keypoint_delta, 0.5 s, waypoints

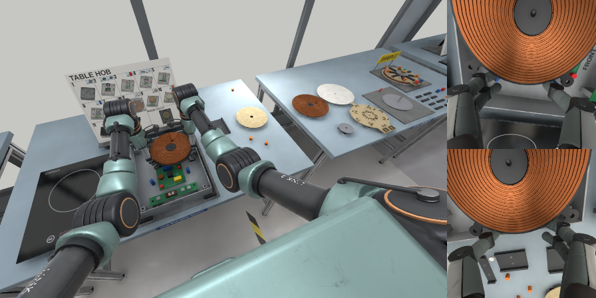R -137 586 495, -4 100 -2, -26 1 97, 73, tips 0 -46 146, 12 46 147, -12 43 146. L -306 587 426, 4 100 2, 48 0 -88, 72, tips 0 44 145, 12 -47 147, -12 -42 147. Base. Head -22 52. Camera 1537, 0 79 61, 100 0 0

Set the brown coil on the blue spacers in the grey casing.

R499499500496499503498499495t500501500i500496500m500500500 L503498502501500504504501496t500498500i500505500m500500500 B481540500
